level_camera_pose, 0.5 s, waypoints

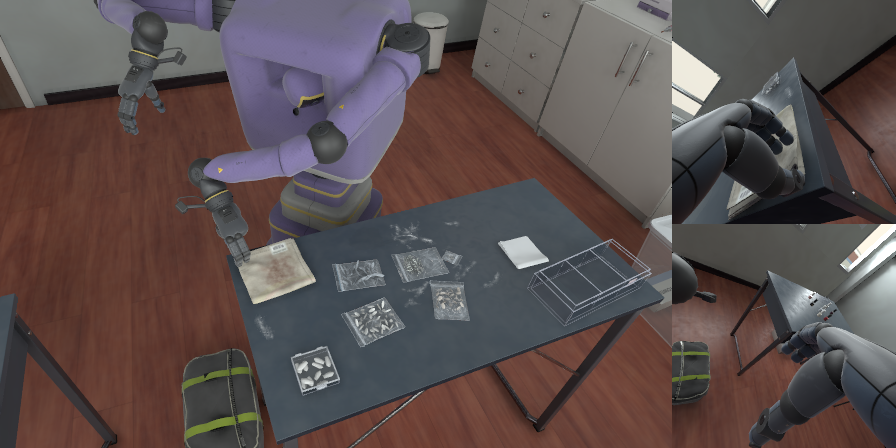R -445 589 963, 0 100 0, -45 0 -89, 83, tips 17 -11 104, 26 92 107, 7 92 107. L -216 799 714, 18 97 -13, -56 21 80, 31, tips 17 -17 106, 26 -63 107, 7 -63 107. Camera 1585, 1 70 72, 100 -2 0
R389647491500600500455500411083t500500500i500500500m500500500 L446700429518597487444521580031t500500500i500500500m500500500

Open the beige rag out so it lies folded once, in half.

L446700429518597487444521580016t500493500i500509500m500509500
